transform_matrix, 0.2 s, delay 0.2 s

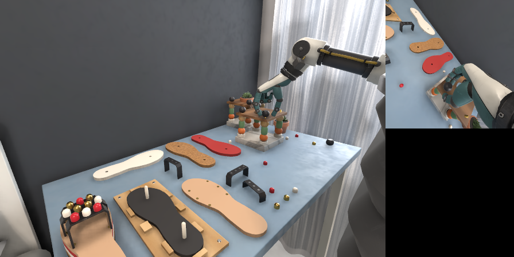R 473 -378 148, -1 -1 -100, 94 34 -1, 29, tips 15 25 124, 24 69 125, 7 69 125, -10 41 65, -22 40 58. Base. Camera 129 296 346, 70 -63 -33, -68 -73 -4
matrix: -0.336 0.942 -0.010 0.473 0.942 0.336 -0.008 -0.378 -0.005 -0.012 -1.000 0.148; gripper: 0.029; thumb: 0.015 0.025 0.124; index: 0.024 0.069 0.125; middle: 0.007 0.069 0.125; ring: -0.010 0.041 0.065; little: -0.022 0.040 0.058
base: 0.000 0.000 0.000

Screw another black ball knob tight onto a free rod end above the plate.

matrix: -0.916 0.401 -0.001 0.475 0.401 0.916 0.001 -0.376 0.002 0.001 -1.000 0.150; gripper: 0.028; index: 0.023 0.068 0.125; ring: -0.010 0.040 0.066; little: -0.022 0.039 0.059
